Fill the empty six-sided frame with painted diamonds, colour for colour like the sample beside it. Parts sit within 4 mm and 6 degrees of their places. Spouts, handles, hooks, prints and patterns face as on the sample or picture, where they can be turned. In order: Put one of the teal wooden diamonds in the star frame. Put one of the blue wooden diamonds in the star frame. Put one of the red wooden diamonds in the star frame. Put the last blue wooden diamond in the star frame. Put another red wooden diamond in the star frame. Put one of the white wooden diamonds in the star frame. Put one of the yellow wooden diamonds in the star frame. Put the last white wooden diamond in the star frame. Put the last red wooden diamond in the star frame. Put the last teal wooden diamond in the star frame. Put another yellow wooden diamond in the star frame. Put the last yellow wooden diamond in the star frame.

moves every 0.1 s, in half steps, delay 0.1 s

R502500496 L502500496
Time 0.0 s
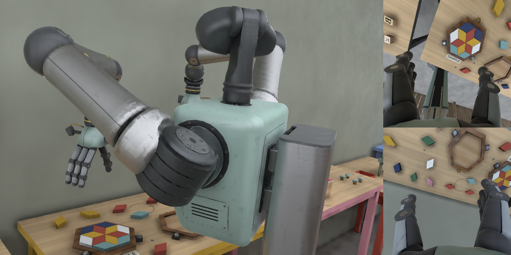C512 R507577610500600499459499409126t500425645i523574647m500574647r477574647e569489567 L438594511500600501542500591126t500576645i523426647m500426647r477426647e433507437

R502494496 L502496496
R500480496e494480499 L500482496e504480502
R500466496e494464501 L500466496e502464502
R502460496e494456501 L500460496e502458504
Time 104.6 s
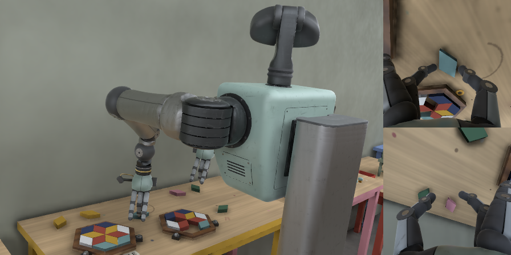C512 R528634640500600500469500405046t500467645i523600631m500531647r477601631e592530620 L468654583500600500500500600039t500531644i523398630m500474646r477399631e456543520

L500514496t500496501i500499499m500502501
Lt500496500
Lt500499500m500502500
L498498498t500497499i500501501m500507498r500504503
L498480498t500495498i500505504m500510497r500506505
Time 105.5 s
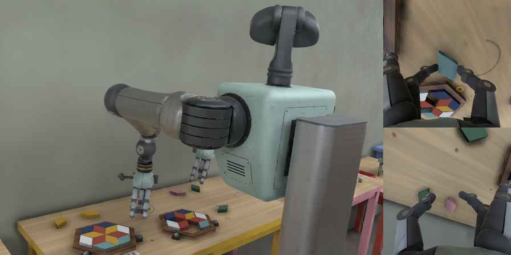C512 R528634640500600500469500405046t500467645i523600631m500531647r477601631e592530620 L472646581500600500502500600034t500528644i523406636m500476646r477405635e454537518

L586482452500516500500i500507504r500507504
L592496450498518500500i500507504r500507504
L595502448498520500500i500507504r500507504
L593504448500520500500i500507504r500507504
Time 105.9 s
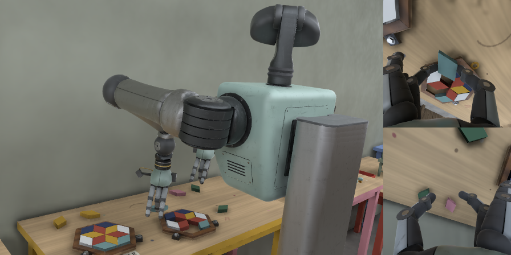C512 R528634640500600500469500405046t500467645i523600631m500531647r477601631e592530620 L491642571500600500515500599034t500528645i523415642m500475646r477413640e455534519

L593504448500518498500r500507504
L586506452500516498500
L573512458500512500500r500504502
L552520470498508500500
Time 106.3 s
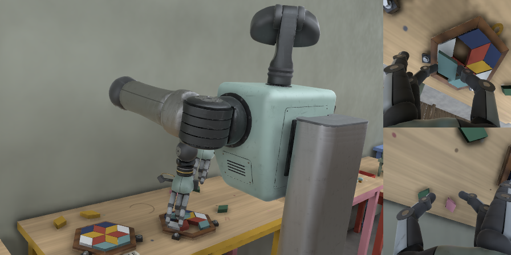C512 R528634640500600500469500405046t500467645i523600631m500531647r477601631e592530620 L511643561500600500528500596034t500528645i523420645m500475646r477420644e460536523

L533524480
L513518489
L503510494
hold
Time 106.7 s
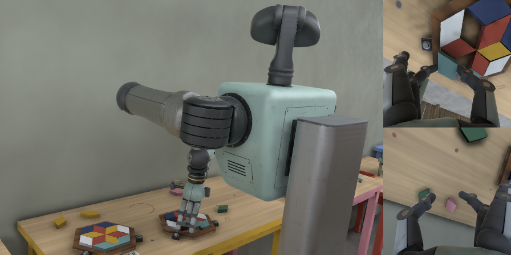C512 R528634640500600500469500405046t500467645i523600631m500531647r477601631e592530620 L517647557500600499530501595034t500528645i523420645m500475646r477422645e462539525

hold
L500502498
hold
hold
hold
